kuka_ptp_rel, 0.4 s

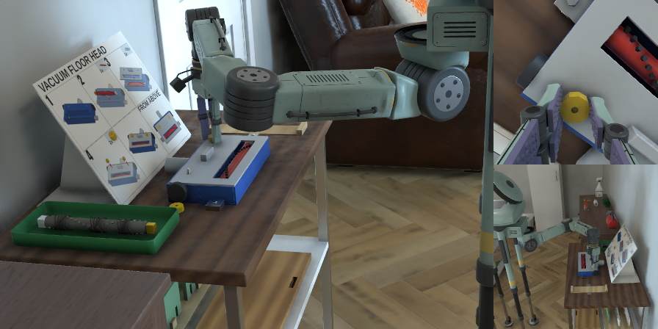R joints -41 96 79 104 -98 -99 76, 703 -97 67, 0 0 -100, -64 77 0, 25. Torso joints 550. Base. Camera 123 1524 696, 28 -88 -38, -96 -27 -8

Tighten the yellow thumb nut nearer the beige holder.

PTP_REL {A1 0.49, A2 -1.47, A3 -1.11, A4 -0.36, A5 0.98, A6 -1.52, A7 47.64}
GRIP(0.3)
